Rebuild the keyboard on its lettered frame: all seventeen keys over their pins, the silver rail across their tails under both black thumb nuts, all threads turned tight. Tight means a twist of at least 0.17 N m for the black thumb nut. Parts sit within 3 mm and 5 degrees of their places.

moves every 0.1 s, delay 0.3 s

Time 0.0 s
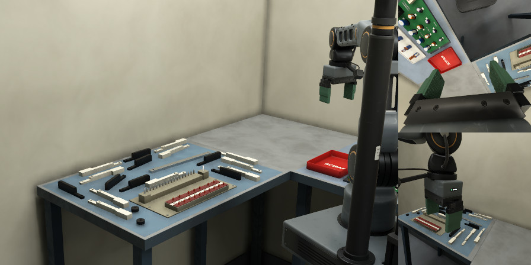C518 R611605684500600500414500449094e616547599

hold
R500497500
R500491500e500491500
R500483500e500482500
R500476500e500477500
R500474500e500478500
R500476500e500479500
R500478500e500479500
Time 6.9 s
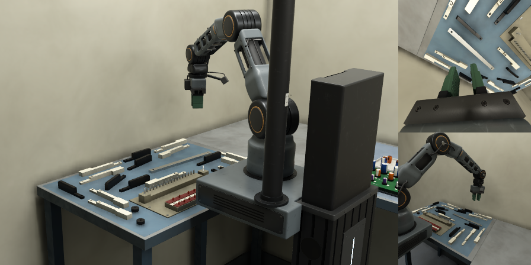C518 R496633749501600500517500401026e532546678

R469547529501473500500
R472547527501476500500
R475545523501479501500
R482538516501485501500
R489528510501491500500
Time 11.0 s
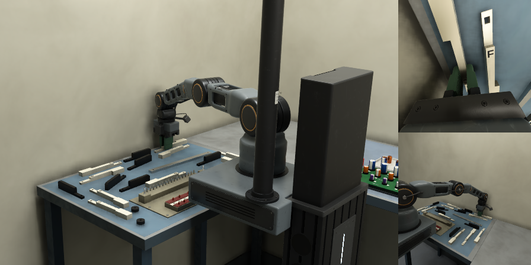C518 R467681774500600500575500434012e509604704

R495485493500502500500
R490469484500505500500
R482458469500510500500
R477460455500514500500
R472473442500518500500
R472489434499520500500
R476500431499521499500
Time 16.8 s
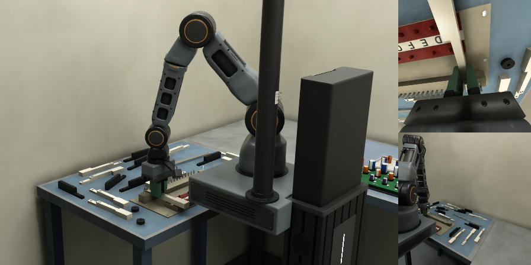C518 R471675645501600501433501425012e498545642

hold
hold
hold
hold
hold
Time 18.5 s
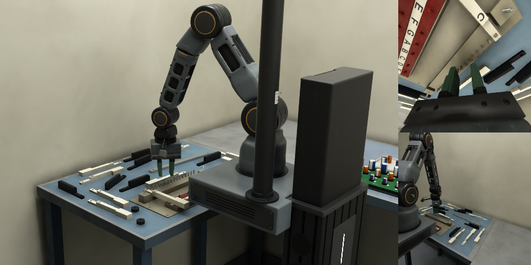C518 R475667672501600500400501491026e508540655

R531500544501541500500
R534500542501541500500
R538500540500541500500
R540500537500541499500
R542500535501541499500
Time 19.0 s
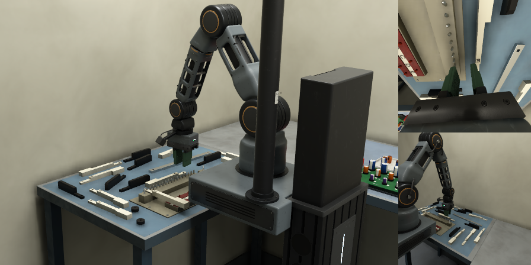C518 R489667696500600500421500562026e515541668

R545500533501541500500
R548501529500541500500
R551501526500541500500
R552500522501541499500
R552501519501540499500
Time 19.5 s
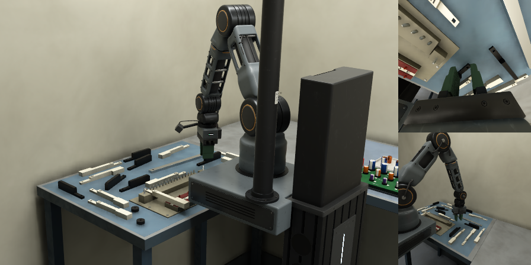C518 R510666715500600499484500599026e527542678

R549508515500537499500
R544515511500532500500
R532519506500523500500
R520518503500514499500
R509512501500507499500
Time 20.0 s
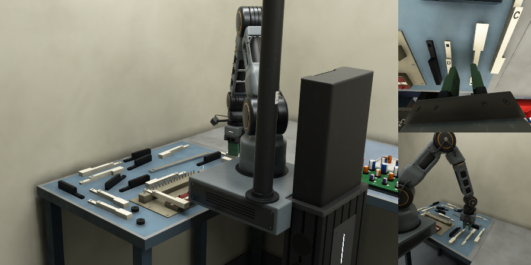C518 R536669725500600500552501585026e541543684

hold
hold
hold
R496503501
R494507501
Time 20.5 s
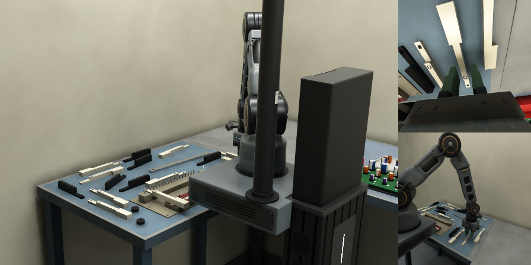C518 R543675727500600500567500574026e546548690

R495511501
R498513501
R500511500
R500507500
R500503500
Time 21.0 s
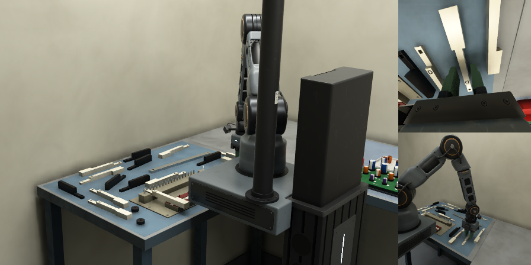C518 R542678727500600500567500574026e545550692

hold
hold
R500500500501500500474
hold
hold
hold
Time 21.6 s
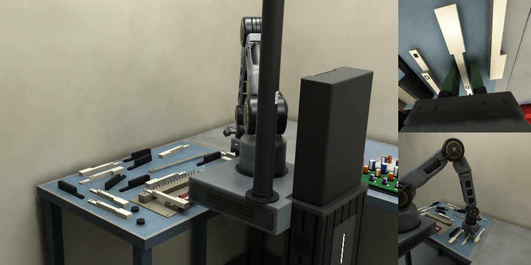C518 R542681727500600500567500574026e544552694

hold
hold
hold
hold
R494489498499495500500
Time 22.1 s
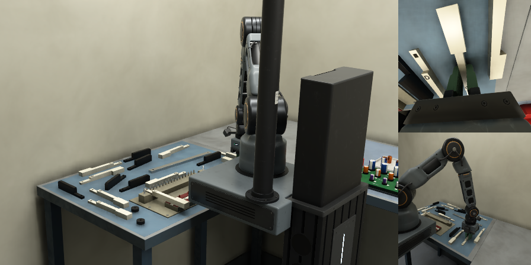C518 R542681727500600501567500574012e544552694

R486477496499489500500
R474467493500480500500
R463464488500472500500
R455474483500465500500
R450488478500460500500
R450498474499457500500
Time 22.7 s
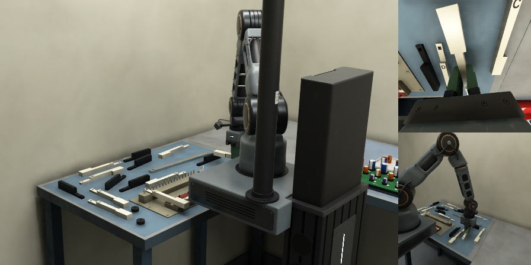C518 R534670725500600500550500586012e541546688

R452500471499456500500
R455500468500457500500
R457501466500457501500
R460501463499456501500
R463501461499457500500
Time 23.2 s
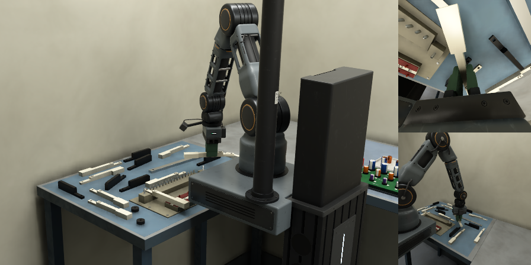C518 R510665711501600500479500598012e529541677

R466500458500456500500
R470500457500457500500
R474501456499457500500
R477501455499457500500
R480501454499456500500
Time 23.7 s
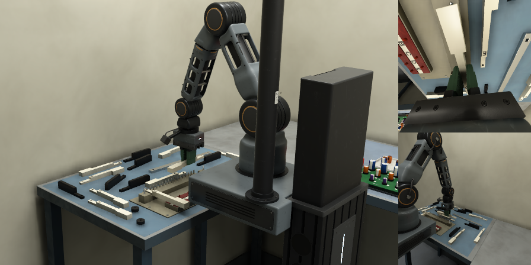C518 R490665691501600501416500553012e518539667

R483500453499457500500
R487500452499456500500
R491501453500457500500
R494505457500461500500
R497509463499467500500
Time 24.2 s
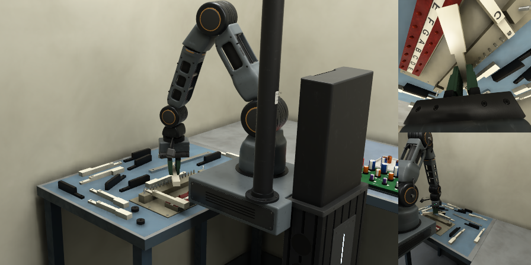C518 R480665667501600501402501478012e512538654

R499511474499476500500
R500510484499485500500
R500506493499492500500
R500503498
hold
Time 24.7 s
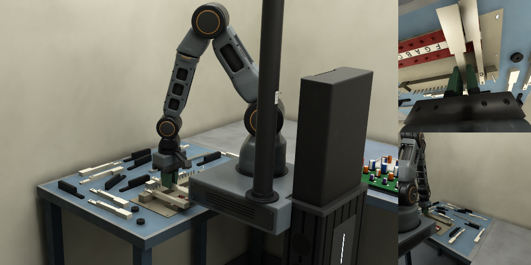C518 R479669648501600501431501428012e507538644

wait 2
R500501501
R501502501
R501504501
R500504500
R500504500
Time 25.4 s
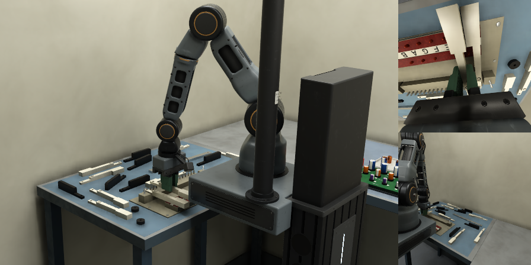C518 R479670647501600500434501425012e505540643

R500504500
R500504500
R499504500
R500504500
R500504500
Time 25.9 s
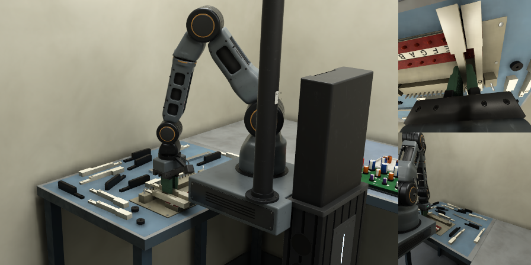C518 R479672648501600500434501425012e503541644

R500505500500501499500
R500504500
R500502500
hold
R500501500501500501500
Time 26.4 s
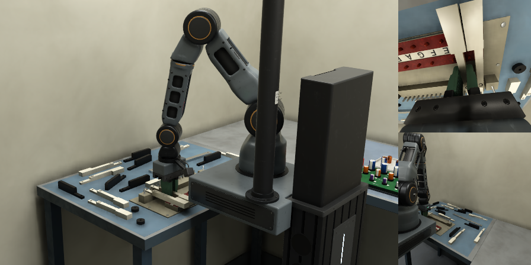C518 R479675648501600500433501425012e501543644

hold
hold
R500500500500500500500
hold
hold
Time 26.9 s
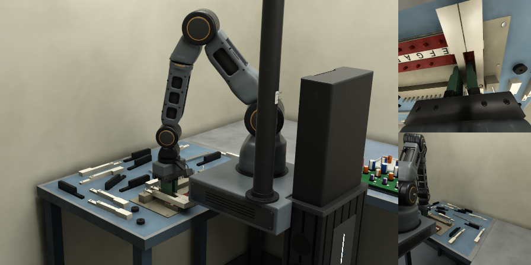C518 R479675648501600500433501425012e501543644

hold
R500500500500500500510
R500500500500500500505
hold
hold
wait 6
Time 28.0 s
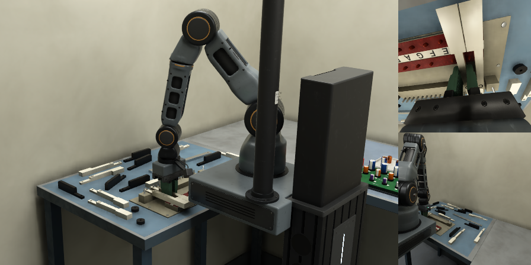C518 R479675648501600500433501425012e501543644

R500490501500501500500
R500480503500503500500
R498475508500509501500
R495477515500517500509
R493485524500526500500
R492494531500533500500
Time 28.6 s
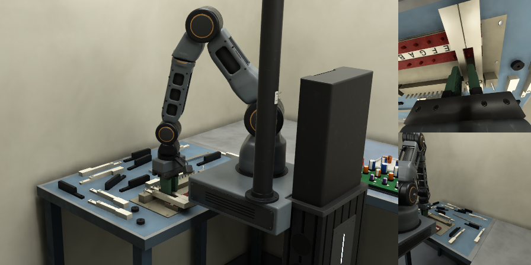C518 R479671648501600500432501427017e504540644

R493499536500537500500
R494500539500539500500
R497501539501539500500
R499500540501539500500
R501500541500539501500
